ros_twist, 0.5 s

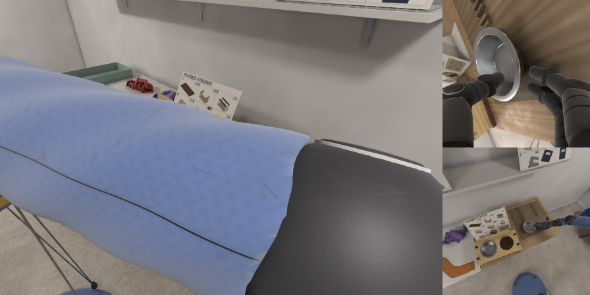R 656 -473 72, 45 46 -77, -55 -54 -64, 38, tips 0 -31 177, 15 30 178, -15 29 178. Base. Camera 55 -794 685, 68 48 -56, 57 -82 0

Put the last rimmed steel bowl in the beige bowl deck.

twist: {linear: {x: 0.011, y: 0.013, z: -0.021}, angular: {x: 0.00, y: 0.00, z: 0.00}}
gripper: {position: 0.038}
thumb: {thumb_x: 0.000, thumb_y: 0.000, thumb_z: 0.000}
index: {index_x: 0.000, index_y: 0.000, index_z: 0.000}
middle: {middle_x: 0.000, middle_y: 0.000, middle_z: 0.000}
cmd_vel: {linear: {x: 0.000, y: 0.000}, angular: {z: 0.000}}
